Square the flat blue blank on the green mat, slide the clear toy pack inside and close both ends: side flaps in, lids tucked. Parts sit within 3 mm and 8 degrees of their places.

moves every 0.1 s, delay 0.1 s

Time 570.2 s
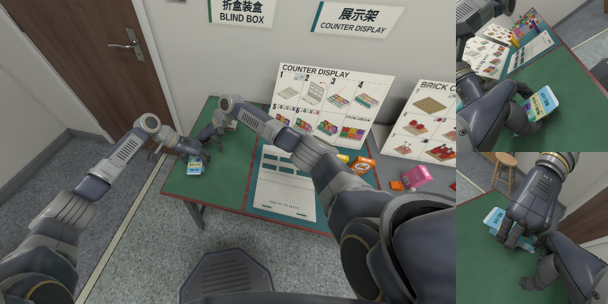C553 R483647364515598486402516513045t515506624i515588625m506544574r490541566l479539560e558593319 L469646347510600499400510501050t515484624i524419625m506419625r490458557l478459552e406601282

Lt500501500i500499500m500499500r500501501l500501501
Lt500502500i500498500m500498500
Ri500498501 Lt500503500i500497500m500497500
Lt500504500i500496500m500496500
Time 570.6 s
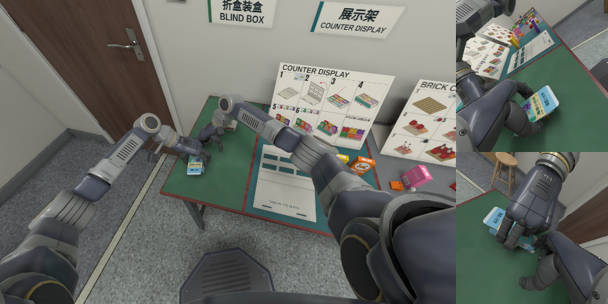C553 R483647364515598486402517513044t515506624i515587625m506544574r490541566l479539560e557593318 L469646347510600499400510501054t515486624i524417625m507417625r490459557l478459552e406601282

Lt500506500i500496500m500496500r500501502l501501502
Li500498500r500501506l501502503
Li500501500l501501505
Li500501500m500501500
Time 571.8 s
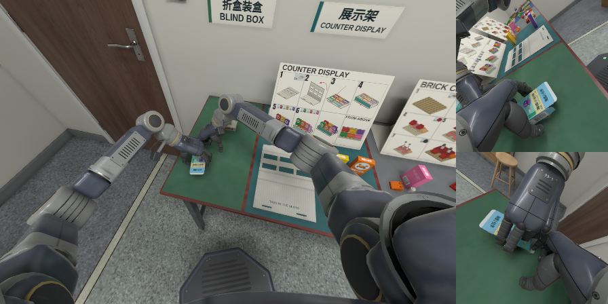C553 R483647364515598486402517513044t515506624i515587625m506544574r490541566l479539560e557593319 L469645347502600500400502501064t515492624i524414625m507413625r490460566l478461559e406600283

Ri500501500
L500499499
hold
Lt500495500i500504500m500504500
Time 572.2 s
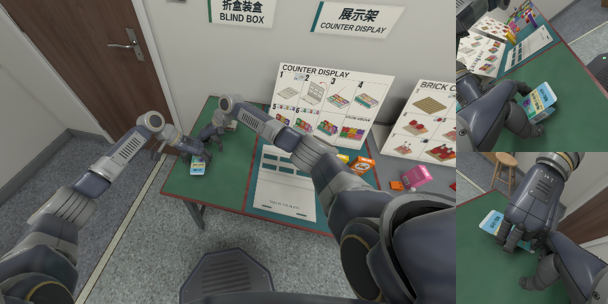C553 R483647364515598486402517513044t515506624i515587625m506544574r490541566l479539560e557593319 L469645347502600500400502501064t515492624i524414625m507413625r490460566l478461559e406600284

L501498499i500505500m500505500
Ri501501501 L502497500t500495500i500505500m500505500
L502498500500499500500t500496500i500505500m500499500
Lt500499500i500501500m500501500
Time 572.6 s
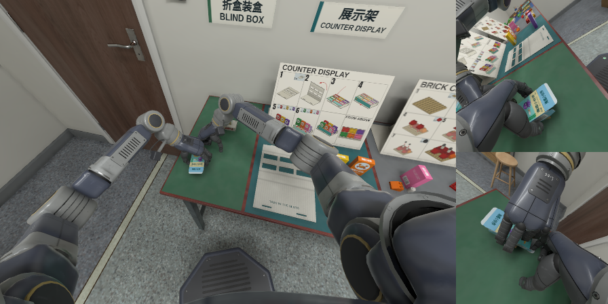C553 R483647364515598486402517513044t515506624i515587626m506544574r490541566l479539560e557593319 L469645347502600500400502501055t515488624i524418625m507417625r490460566l478461559e406599284

Ri500501500 Lt501491500i499503500m500504499r500500499l501500499
Ri500501499 Lt501484498i499507499m499509498r500500497l501500497
Lt501480497i499510499m499510498
R501501498 Lr500500497
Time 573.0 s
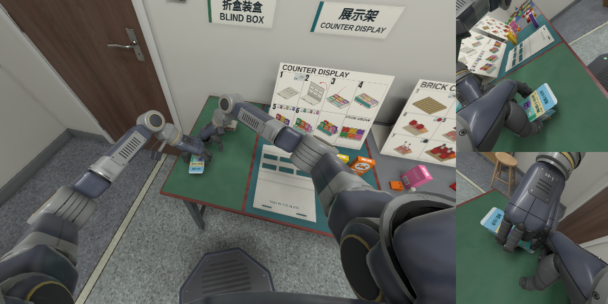C553 R483647364515598486402516513044t515506624i515587626m506544574r490541566l479539560e558593319 L470645347502600500400502500051t515486624i523419625m506419625r490460564l479461557e406599284

R502497499 Lt501480497i499512499m500511499r500500497l500500498
R503492499i500501500 Ll501500498
R504486501 L500499499m500511498r500500497l501499498
R505484502 Li500510499m500510498r500500497l500499498
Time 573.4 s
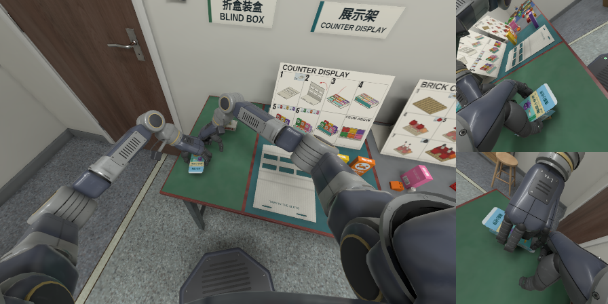C553 R484644364515598486402517513044t515506624i515588625m506544574r490541566l479539560e558592319 L470645347502600500400502500051t515486624i523420625m506420626r490460561l479461555e406599283

R503489501 Lt501481497m500509498l500500498
Ri500499500 Lt501482497i499509499r500499498l500500498
Lt501483497i499508499m500508498l500499498
Lt501484497r499499499
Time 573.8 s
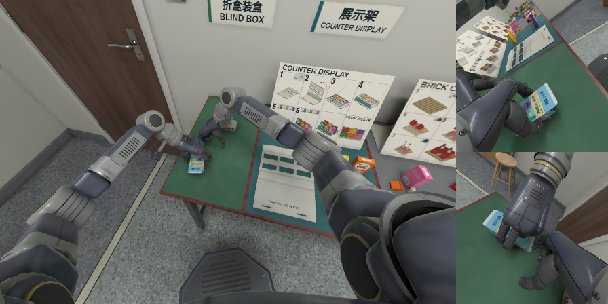C553 R484641365515598486402517513044t515506624i515587625m506544574r490541566l479539560e559591319 L469644347502600500400502500051t515486624i524420625m507420625r490459558l479460552e406599283

R501499499 Lt501484498r499499499
R503495500 Ll500499499
R507489501 Lt501483498r500499499
R514481501e511491503
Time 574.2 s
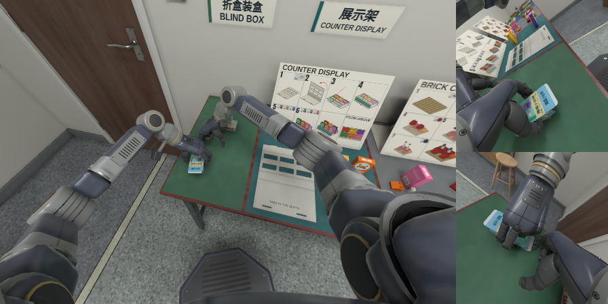C553 R486639366515598486402517513044t515506624i515587625m506544574r490541566l479539560e560590320 L469645347502600500400502500051t515486624i524420625m507420625r490458557l478458551e406599283

R522473501501500500500e519488502 L501497499
R531464498504501500500 L501492499
R539459495506503499500 L500487498
R546459491508504499500 L500481497500502501500
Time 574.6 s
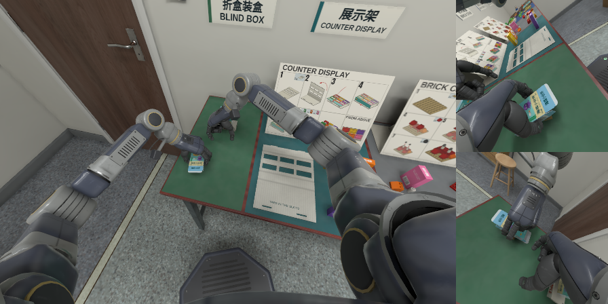C553 R496627365515598490403517515044t515506624i515587625m506544574r490541566l479539560e568587319 L470643347502600500400502500051t515486624i524420625m507420625r490458556l478458551e406599284

R551462488509504499500 L500476496501505500500
R557469486510504498500e546498476 L499473493501510499500
R561478485512505498500e547501468 L497471489501515499500
R565487484512506498500e545508458 L498470484502521499500
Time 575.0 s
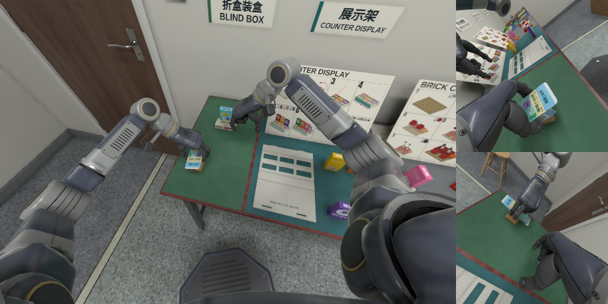C553 R520611361517598504404516524044t515506624i515587625m506544574r490541566l479539560e588586311 L469632345503600501401502511050t515486624i524421625m507420625r490458556l478458551e404595286

R568494483512506498500e540514450 L497470481502526498500t501485498i500506500m499506499r500499499
R569496483513505498500e533517444 L496470479502528498500
R567497483512505498500e525518442 L496471479502528498500
R561498485511505498500e516516446 L497475482502525498500
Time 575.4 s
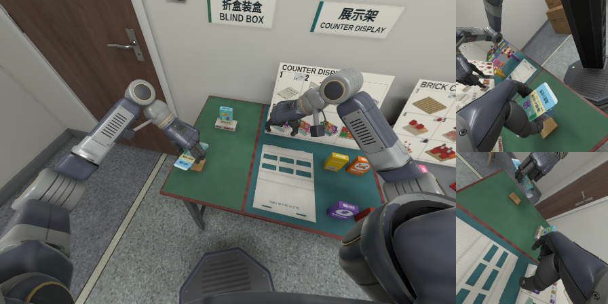C553 R554608354521595524408511537044t515506624i515587625m506544574r490541566l479539560e608594282 L467617336507600503416504554051t515486624i524421626m506420625r490457556l478458551e403587291

R552499487510504498500e509514454 L497480485502521499500e499482509
R537499491507503498500 L497485489501515499500e497481507
R523499494504502499500 L497490493500510499500e498487504
R511499497 L498496496e499492503
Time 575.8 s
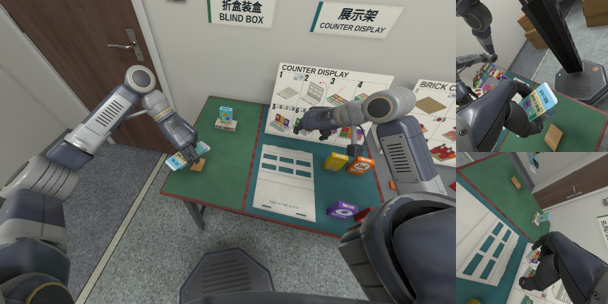C553 R571608350524591534410508542044t515506624i515587625m506544574r490541566l479539560e610599266 L466610331509600503432504573051t515486624i524421626m506420625r490457556l478458551e402581294

L499499498500501500500e500498501
hold
hold
hold
hold
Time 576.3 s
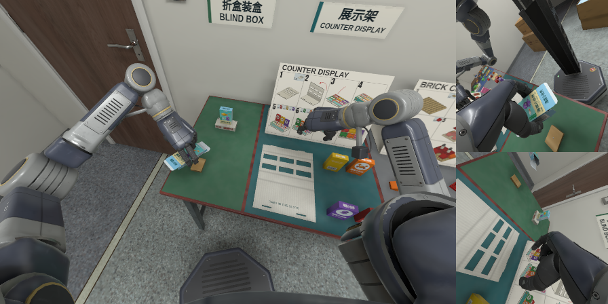C553 R572608350524591534410508542044t515506624i515587625m506544574r490541566l479539560e610599265 L466610331509600503432504573051t515486624i524421626m506420625r490457556l478458551e402580294

hold
L499500499
R499499499
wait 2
R489501501498499500500 L501505502500495501500e497495500
R476502504495498500500 L502511506499489502500e494493498
R459504510490496501500 L502518512498482502500e496500497
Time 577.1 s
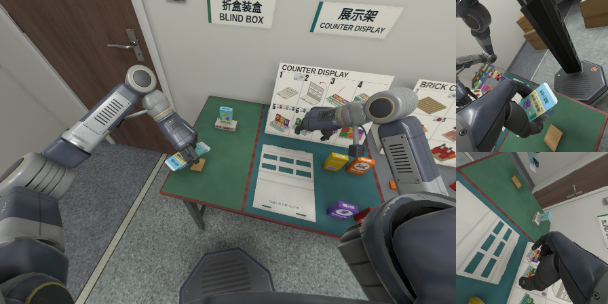C553 R569608351524592532409509541044t515506624i515587625m506544574r490541566l479539560e610598267 L467612332508600504428503570051t515486624i524421626m506420625r490457556l478458551e401579294

R445506514486494502500 L503525517498475503500
R436507515484493502500 L504530520498471505500
R432507516483493502500 L504531521498469505500
R431508516483492502500e462482559 L504531520498470504500
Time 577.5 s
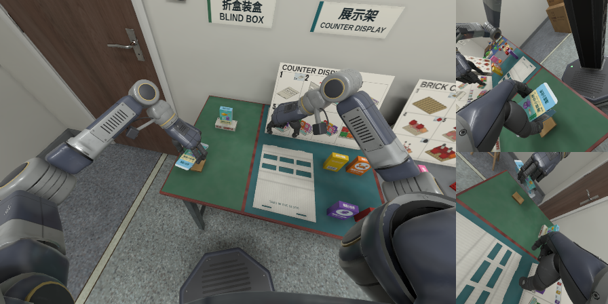C553 R544611356519597512406515530044t515506624i515587625m506544574r490541566l479539560e606592289 L468623340500600501407500537051t515486624i524421626m506420625r490457556l478458551e401582291

R431508515484492503500e455483553 L503531517499474504500
R434511514486494503500e450489544 L503531511499482503500
R438516512488495502500e448494534 L502529506500489501500
R444524509493496502500e454499523 L501524502
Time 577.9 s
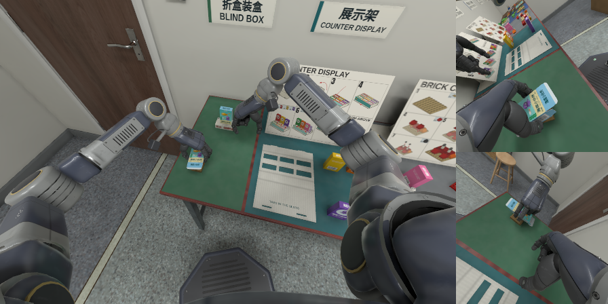C553 R512617363516598488403518515044t515506624i515587625m506544574r490541566l479539560e581584316 L470639347496600497400496503051t515486624i524421626m506420625r490457556l478458551e403589289

R450530506497498501500 L500518500
R456534504 L500511498
R460535503 L500505499
R468533500 L500502499
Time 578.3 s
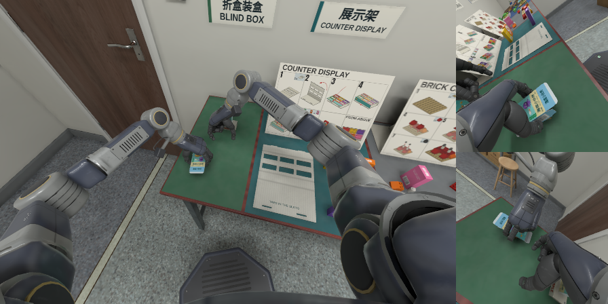C553 R491632366516597484402518512044t515506624i515587625m506544574r490541566l479539560e564587320 L470645347496600498400496502051t515486624i524421626m506420625r490457556l478458551e404592288

R476530497
R485525495
R492520495 Lt500486498i499506499m500506499
R497515496e497504498
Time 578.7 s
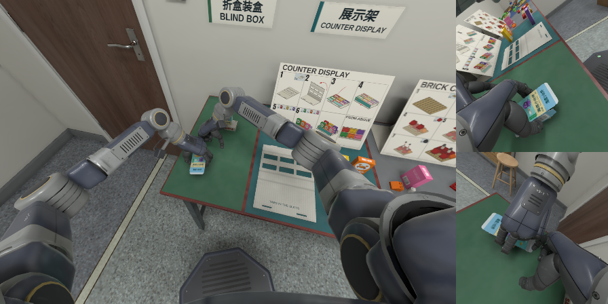C553 R484642365516598485402518513044t515506624i515587625m506544574r490541566l479539560e558590320 L470645347496600498400496502051t515486624i524420626m506420625r490457556l478458551e404592288

R499511498
R500506499
R500503499
Lt501484498i500507499
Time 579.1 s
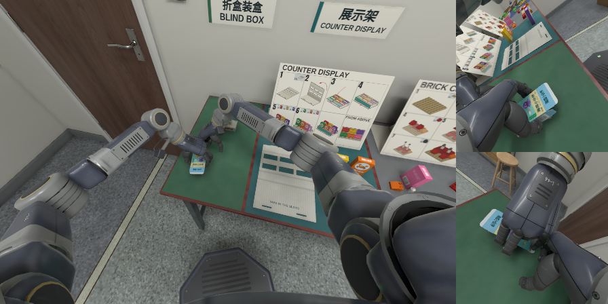C553 R483647364515598485402517513044t515506624i515587625m506544574r490541566l479539560e557592319 L470645347496600498400496502051t514486624i523420625m506420625r490457556l478458551e404592288

Ri500501500 Lm500507499
Lt501483497
hold
Lt500488499i499506500m500505500
Ri500502500 Lt500496500i500502500m500502500
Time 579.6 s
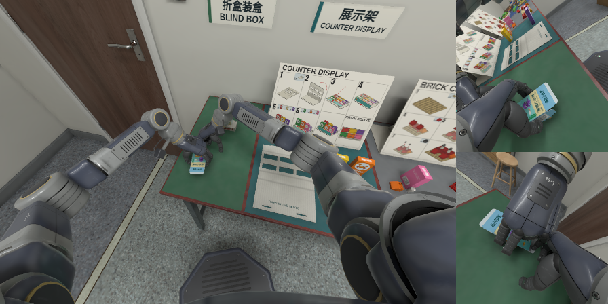C553 R483647364515598486402517513044t515506624i515586625m506544574r490541566l479539560e557592319 L470645347495600498400495502051t514486624i524420625m506420625r490457556l478458551e404592288

L501499499500500500500t500501500i500499500m500499500
Lt500502500i500498500m500498500
Lt500503500i500497500m500497500
Lt500504500i500496500m500496500
Lt500505500i500496500m500496500r500502504l500502504
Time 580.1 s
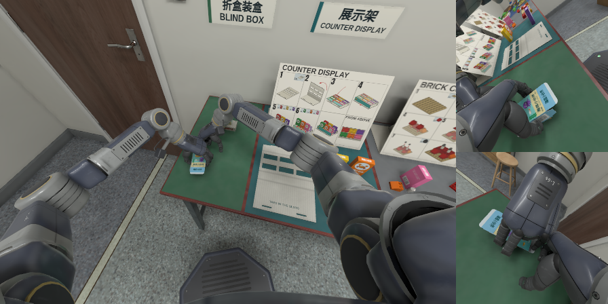C553 R483647364515598486402517513044t515506624i515587625m506544574r490541566l479539560e557592319 L470645347495600498400495502055t514489624i524418625m507418626r490457556l478458551e404592288

Ri500503501 Lt501503500i500497500r500501503l500501503
Lr500502507l501502506
Lr500501504l500501502
Ri499503500 Ll500500502
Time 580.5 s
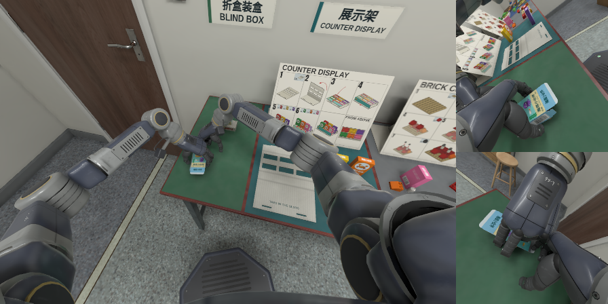C553 R483647364515598486402517513044t515506624i515586626m506544574r490541566l479539560e557592319 L470645347495600498400495502063t515493624i524414625m507414626r490459560l478460554e404592288

Ri499503499 L499499500500499498500r500500502l500500502
L498498500500499496500r500500502
L497497500500500496500r500500502
L497497500500500496500r500500502l500500502
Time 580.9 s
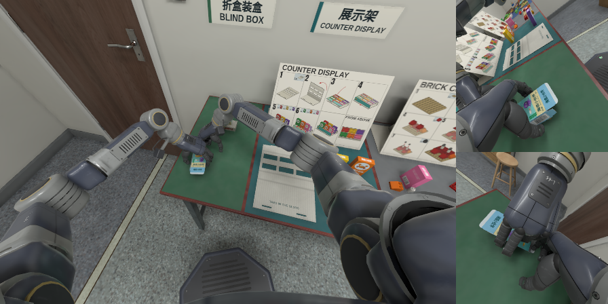C553 R483647364515598486402517513044t515506624i515587626m506544574r490541566l479539560e557592319 L470645347499600498400499501063t515493624i524414625m507414626r490460564l478460558e403593287

Ri500504499 L499498500r500500502
Ll501500501
L501499499
hold
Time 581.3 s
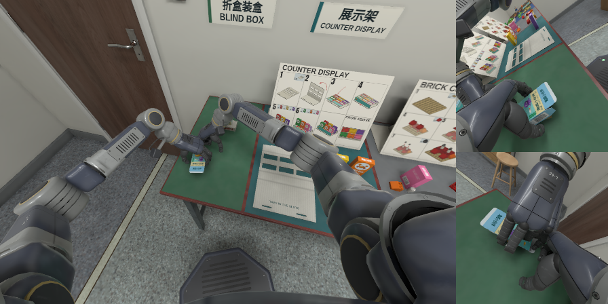C553 R483647364515598485402517513045t515506624i515588625m506544574r490541566l479539560e557592319 L469644348502600498400502501064t515493624i524414625m507414626r490460566l479460559e403593286

hold
Ri500501501
Lt500495500i500505500m500505500
Ri500500501 L500500499500501500500
Lt500495500i500505500m500505500
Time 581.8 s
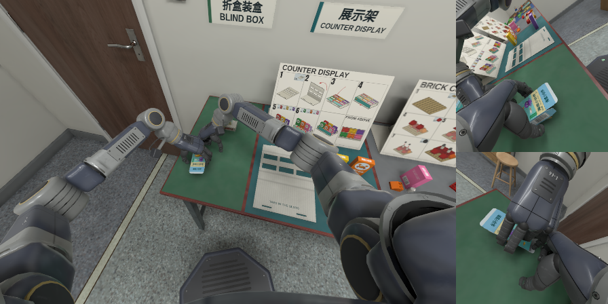C553 R483647364515598486402517513045t515506624i515589625m506544574r490541566l479539560e557592319 L469644348502600498400502501062t515492624i524415625m507414626r490460566l479460559e403593286

L500499500t500496500i500505500m500505500
Lt500499500i500501500m500501500
Ri500500499 Lt500492500i500504500m500504499r500500499l500500499
Lt501483498i499507499m500507498r500500497l500500497
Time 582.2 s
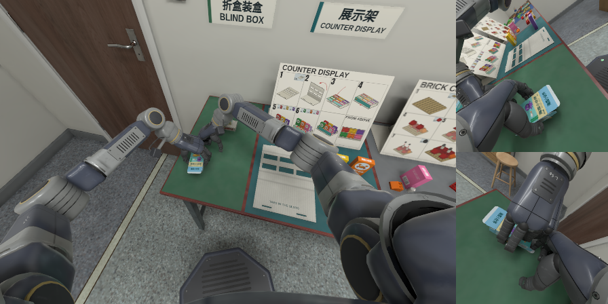C553 R482647364515598486402517513045t515506624i515588626m506544574r490541566l479539560e557592319 L469644348502600498400502502054t515488624i524419625m507419626r490460566l479460559e403593287

Lt501479497i499509499m499509498
Ri500499500 Li499509499r500500497
R502496498 Lt501479497i499512499m499511498r500500497l501499498
R503491499 Ll501499498
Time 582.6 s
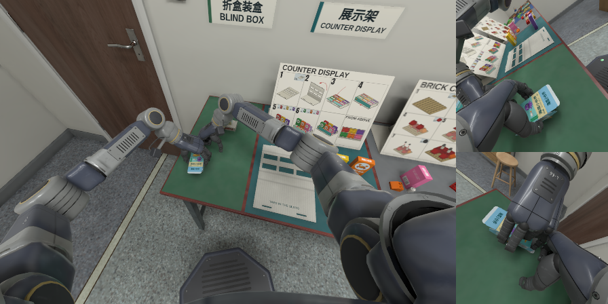C553 R483647364515598486402517513045t515506624i515588625m506544574r490541566l479539560e557592319 L469644348502600498400502502051t515486624i524420625m506420625r490460563l479460556e403593287

R504486501 Lt501480497r500500497l500499498
R505483502 Lt501480497i499510499m500510498r500500497l500500498
R507483502 L500497498t501482497i500509499m500509498l500500498
R508484502 L500494499t501483497m500508498r500499497l500499498
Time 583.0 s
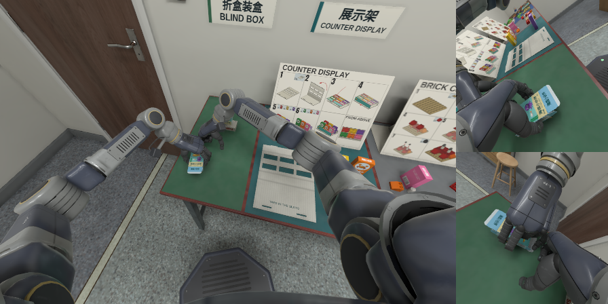C553 R484642365516598485402517513044t515506624i515588625m506544574r490541566l479539560e559590320 L469644348502600498400502502051t515486625i523421626m506420625r490460559l479459554e403593287

R506488501 L501493499t501484498i500508499l500499498
R504492501 L501494499
R502496500 L500496499t501484498m500507499r499499499
hold
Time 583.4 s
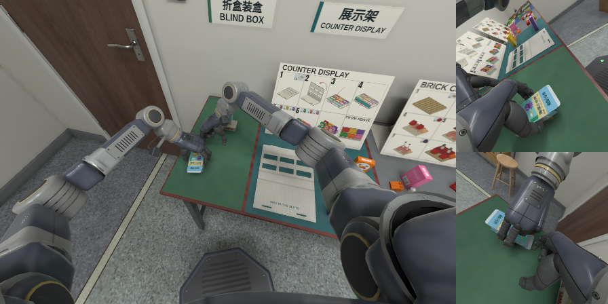C553 R487636366516598486402517513044t515506624i515588625m506544574r490541566l479539560e560588320 L469641347502600498400502502051t515487624i524421625m506420625r491459557l478458551e403592287

hold
R501498499 Lr500498499
R506494498501500500500
R511489497502501500500
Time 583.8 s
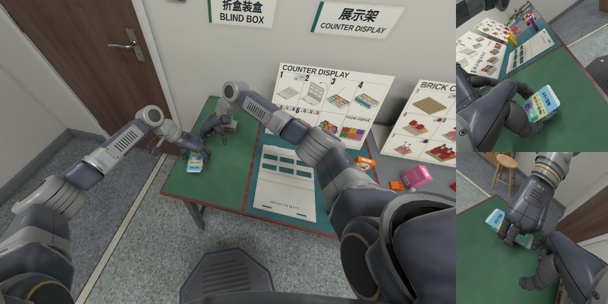C553 R487636366516598486402518513044t515506624i515588625m506544574r490541566l479539560e562588320 L469641347502600498400502502051t515487624i524421625m506420625r490457556l478458551e403592287

R519482496504502500500e521496498 L501497499
R528474495505502500500e529494496 L501494499
R536467494506503499500e534493493 L500489499
R542463493507503499500e536492490 L500485498501501500500
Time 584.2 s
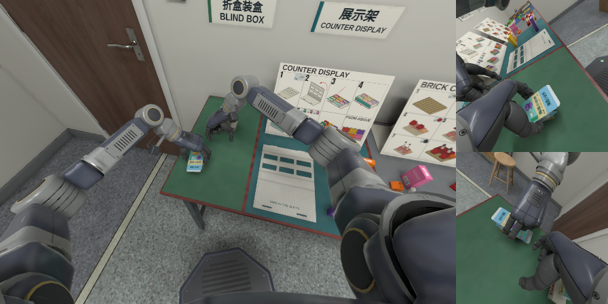C553 R497626365515598492403517516044t515506624i515588625m506544574r490541566l479539560e574586318 L469639347502600498400502502051t515487624i524421625m506420625r490457556l478458551e402591287

R546465491508503499500e538494485 L500480496501504499500
R550471489509504499500e539498479 L499477493500508499500
R555480488509505498500e540502472 L498475490501513500500
R559487487510505498500e540506465 L499474486501518499500
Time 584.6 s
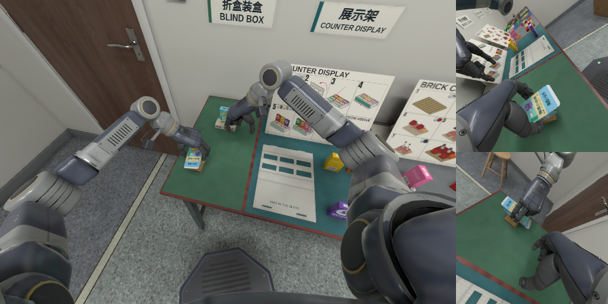C553 R518613361517598504404515525044t515506624i515588625m506544574r490541566l479539560e593586307 L469631346503600499401503511051t515487624i524421625m506420625r490457556l478458551e401587289

R561492485511504498500e538511457 L498475483501522499500
R563495484511504498500e534514451 L497476481502525499500
R563496484511505498500e528515447 L497476481502527499500
R561496485511505498500e521515446 L497477481502526499500
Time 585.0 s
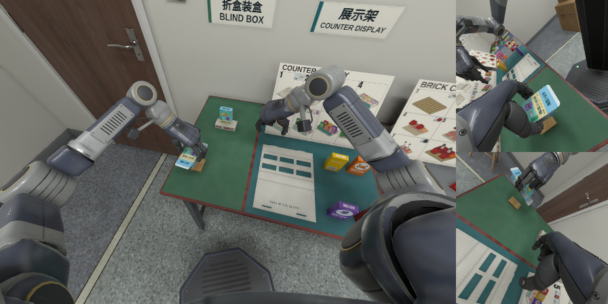C553 R546609355520596520407513534044t515506624i515588625m506544574r490541566l479539560e608592285 L468619339504600501411503545051t515487624i524421625m506420625r490457556l478458551e401581292

R554496487510505498500e514513451 L497480483501522499500
R545497488508504499500 L497484486500518499500
R532498491506503499500 L497488491500513499500
R520499495 L498492494500508500500e501491504
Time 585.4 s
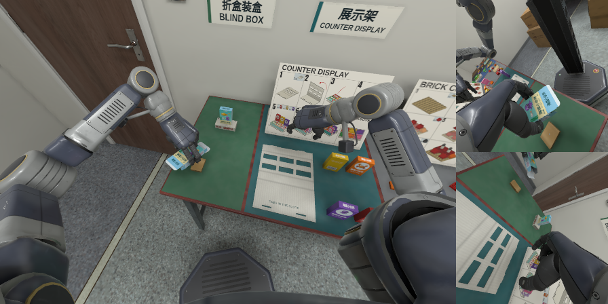C553 R566608351523592531409509541044t515506624i515588625m506544574r490541566l479539560e611596270 L466612333506600501427503569051t515487624i524421625m506420625r490457556l478458551e402578295

R509499498501501499500 Le499492502
R502499499 L500499498500501500500
hold
hold
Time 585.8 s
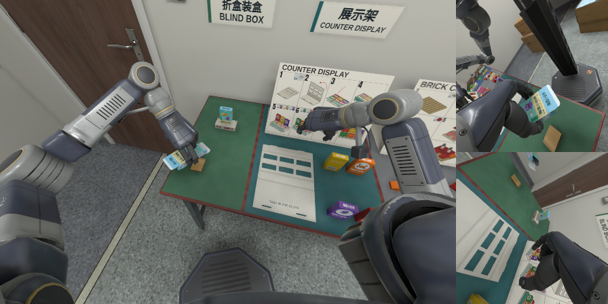C553 R572608350525591534410508543044t515506624i515588625m506544574r490541566l479539560e611598265 L466610331506600501433504574051t515487624i524421625m506420625r490457556l478458551e402575295

B500497497
L499500499 B499489487
R501500499 B497478473
B495467459
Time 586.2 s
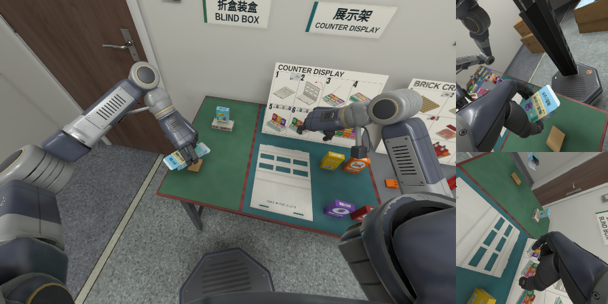C553 R573607350525591534410509543044t515506624i515588625m506544574r490541566l479539560e612598266 L467610331507600501433504574051t515487624i524421625m506420625r490457556l478458551e402575294

B493458448
B491451439
B490445432
B489443428
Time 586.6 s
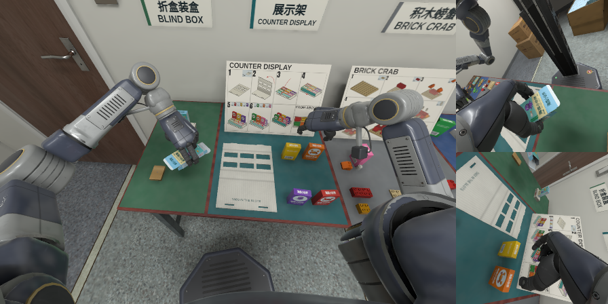C553 R572608350525591533410509543044t515506624i515588625m506544574r490541566l479539560e611598264 L466610331506600501433504574051t515487624i524421625m506420625r490457556l478458551e403575295

B489443428
B490445431
B491449436
B492455444
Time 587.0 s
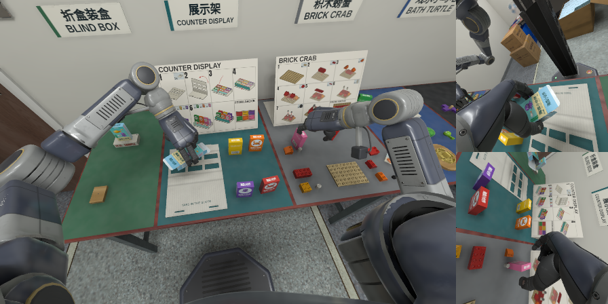C553 R572608350524591533410508543044t515506624i515588625m506544574r490541566l479539560e606598267 L466610331506600501433503574051t515487624i524421625m506420625r490457556l478458551e397575292

B494463454
B496473466
B497484480
hold
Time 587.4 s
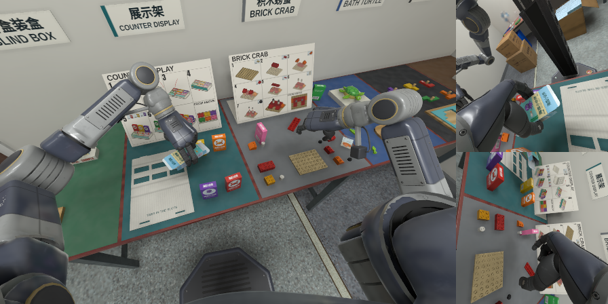C553 R571608350524591534410508543044t515506624i515588625m506544574r490541566l479539560e609598265 L465610331505600501433503574051t515487624i524421625m506420625r490457556l478458551e400575295

hold
hold
hold
hold
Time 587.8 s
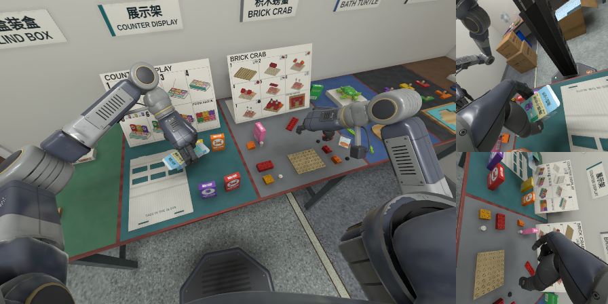C553 R572607350525591534410509543044t515506624i515588625m506544574r490541566l479539560e612598265 L466610331506600501433504574051t515487624i524421625m506420625r490457556l478458551e403575295

hold
hold
hold
R506501502501500500500t500501500i500498500 L498498495500501500500
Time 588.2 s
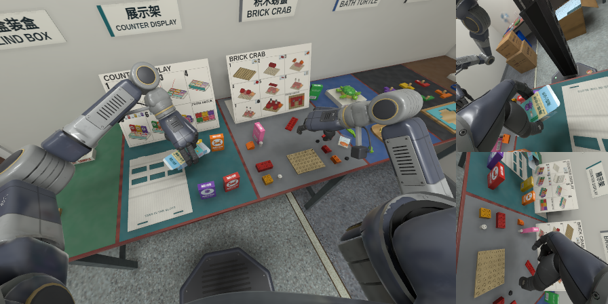C553 R572608350525591534410509543044t515506624i515588625m506544574r490541566l479539560e611598265 L466610331506600501433503574051t515487624i524421625m506420625r490457556l478458551e402575295

R517505505502501500500t500502500i500496500r500500499l500500499 L498496490500502500500e494492498
R530509510504502499500t500509500i501489500m500500498r500500498l500500498 L497493484501504499500e489488495
R542513514505502499500t500502500i500497500m500499500r500499500l500500499 L496490478501506499500e486484493
R552516518506503499500i500503500m500500501r500500501 L495487471501507499500e485484491
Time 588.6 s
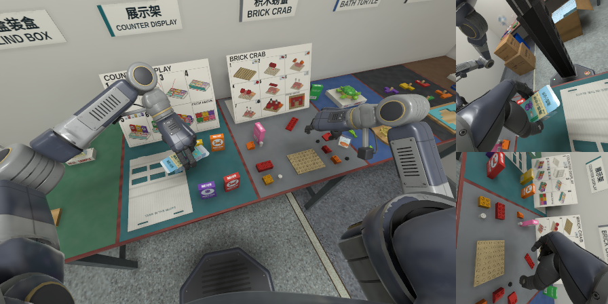C553 R582611354526589537411507545036t515511625i515580625m506544573r490540565l478539559e610599262 L465608326507600501436503577051t515487624i524421625m506420625r490457556l478458551e400573294

R558518520508503499500t500497500m500500501l500500501 L494485466500508499500e485488489
R560520521508503499500i500503500 L493484463500509499500e485485488
R560520521508504498500 L493484462501510500500e484482487
R555521520507504498500 L493484463501510499500e488489488
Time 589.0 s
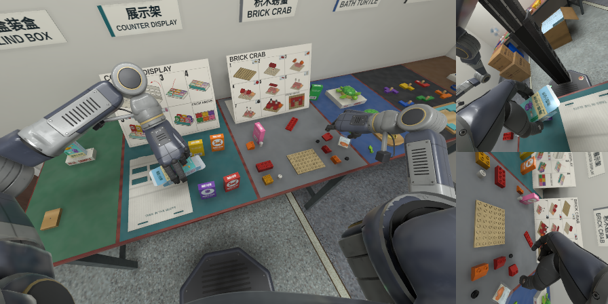C553 R612621365529584546414503550041t515509625i515585625m506544574r490540567l478539560e609601260 L462600310507600502449502586051t515487624i524421625m506420625r490457556l478458551e390563287

R548522517506503499500 L493485465500509499500e489489488
R535523512505502499500 L494487470500508499500e491481490
R522523508504501499500 L495490475500507500500e492484491
R510517504 L496492482500504500500
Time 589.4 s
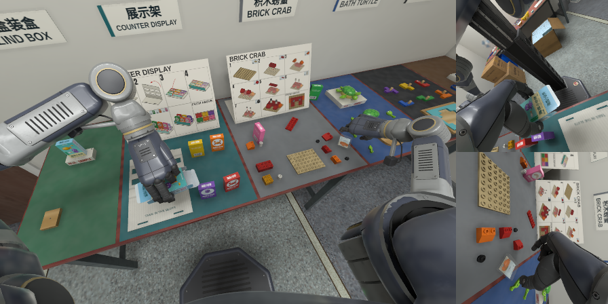C553 R628630370531581550415500553041t515509625i515585625m506544574r490540567l478539560e608601263 L460595298508600502459502591051t515487624i524421625m506420625r490457556l478458551e386559283

R501511501 L498495488500503499500
R498506499500500499500 L498498494
L498499498499500500500
L499500499
